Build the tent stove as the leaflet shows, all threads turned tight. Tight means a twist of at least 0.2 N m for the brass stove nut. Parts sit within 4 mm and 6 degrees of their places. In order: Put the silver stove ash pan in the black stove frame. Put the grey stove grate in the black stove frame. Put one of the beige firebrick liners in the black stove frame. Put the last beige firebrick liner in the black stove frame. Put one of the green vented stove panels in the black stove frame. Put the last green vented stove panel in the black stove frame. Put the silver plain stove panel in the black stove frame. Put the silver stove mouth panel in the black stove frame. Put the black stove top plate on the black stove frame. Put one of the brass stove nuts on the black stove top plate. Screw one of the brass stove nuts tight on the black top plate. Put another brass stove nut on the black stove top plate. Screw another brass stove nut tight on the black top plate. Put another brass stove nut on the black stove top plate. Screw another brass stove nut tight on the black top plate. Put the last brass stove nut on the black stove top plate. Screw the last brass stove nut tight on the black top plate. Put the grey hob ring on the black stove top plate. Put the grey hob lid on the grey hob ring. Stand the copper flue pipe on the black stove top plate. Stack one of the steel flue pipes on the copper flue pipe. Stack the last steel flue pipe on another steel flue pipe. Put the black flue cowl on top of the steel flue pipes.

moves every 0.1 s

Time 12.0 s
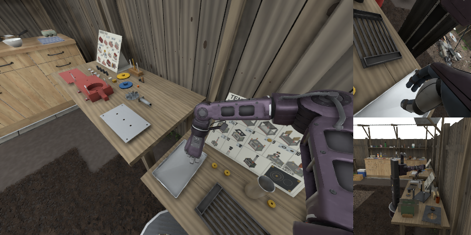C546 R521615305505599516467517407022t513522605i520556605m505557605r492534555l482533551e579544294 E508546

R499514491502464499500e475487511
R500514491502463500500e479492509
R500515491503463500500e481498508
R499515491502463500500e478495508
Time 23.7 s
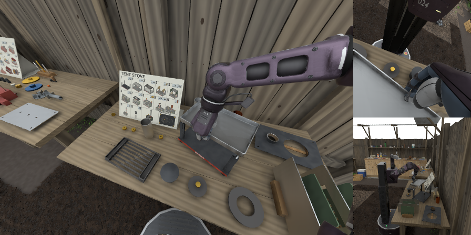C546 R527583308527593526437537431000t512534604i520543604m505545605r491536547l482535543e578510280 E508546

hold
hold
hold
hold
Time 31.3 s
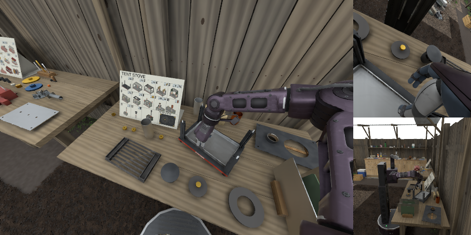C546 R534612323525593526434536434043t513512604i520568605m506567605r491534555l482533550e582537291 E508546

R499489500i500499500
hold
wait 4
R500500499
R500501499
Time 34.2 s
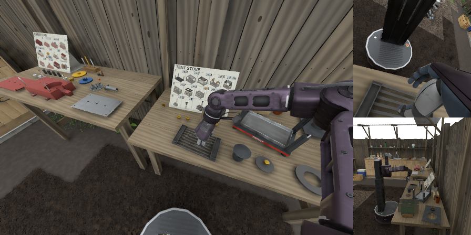C546 R534611323525594525433535434042t513512604i520567605m505567605r491534555l482533550e583536290 E508546

B484537500
B487529500
B490521500
B495512500
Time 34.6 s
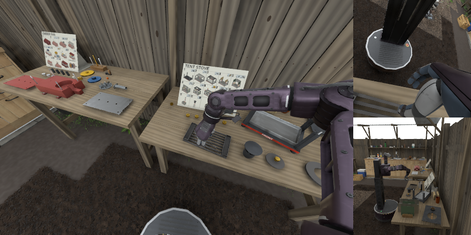C546 R534611323525594525434535434042t513512604i520567605m505567605r491534555l482533550e584536290 E508546

hold
hold
hold
hold
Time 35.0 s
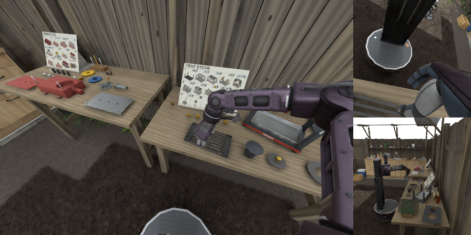C546 R534611323524594525433535434042t513512604i520567605m505567605r491534555l482533550e583536290 E508546

hold
hold
hold
hold
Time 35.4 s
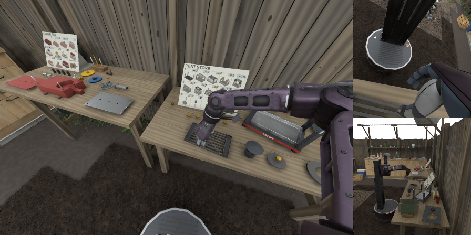C546 R534611323524594525433535434042t513512604i520567605m505567605r491534555l482533550e583536290 E508546

R496504508499505501500
R493510517499512502500
R491515526498521503500
R490517531497527504500
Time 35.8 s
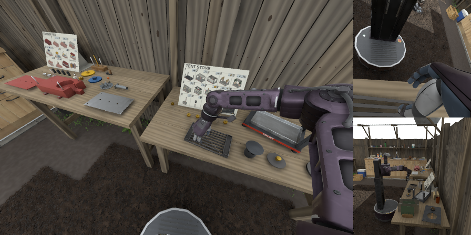C546 R532615330526595518421531448042t513512604i520567605m506567605r491534555l482533550e580540292 E508546

R490518532497531505500e486519511
R490518531498533506500e488518509
R490517530499535507500e491515506
R491516529499534507500
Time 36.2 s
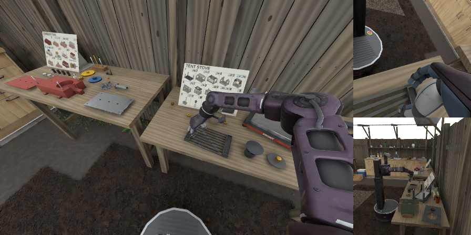C546 R528622341522597503404523486042t513512604i520567605m506567605r491534555l482533550e575547296 E508546

R491517529500534507500
R491517530501534507500
R491517530502532506500
R491517530502528505500
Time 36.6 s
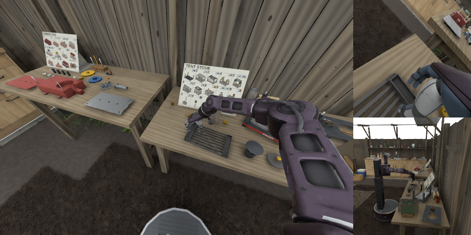C546 R525629353514599495405514529042t513512604i520567605m506567605r491534555l482533550e572554298 E508546

R492515525502521504500
R493510518502514503500e487509505
R496505509
hold
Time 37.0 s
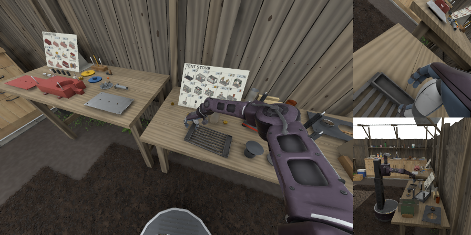C546 R523633359509599495411511544042t513512604i520567605m506567605r491534555l482533550e567558300 E508546

R499500500
hold
hold
R499507499
R499514499
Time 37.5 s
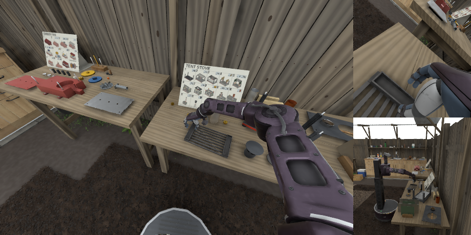C546 R523634360509599495411510544042t513512604i520567605m506567605r491534555l482533550e567559300 E508546

R499519500
R498519500
R499516499
R499512499
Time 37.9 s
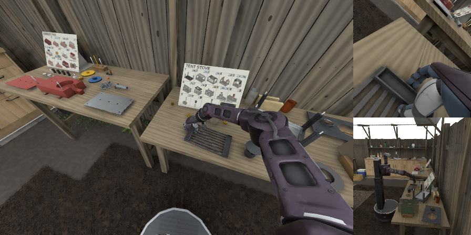C546 R523642359509599495411511544042t513512604i520567605m506567605r491534555l482533550e564565300 E508546

R499506499
hold
hold
R500501500t500505500i500495500m500495500
hold
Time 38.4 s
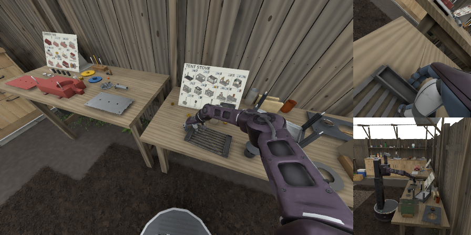C546 R522643360509599495411510544041t513513604i520566605m505566605r491534555l482533550e564567300 E508546

Rm500495500
R499501499t499504500i500495500m500495500
Ri500495500m500495500
Rt499504500i500495500m500495500
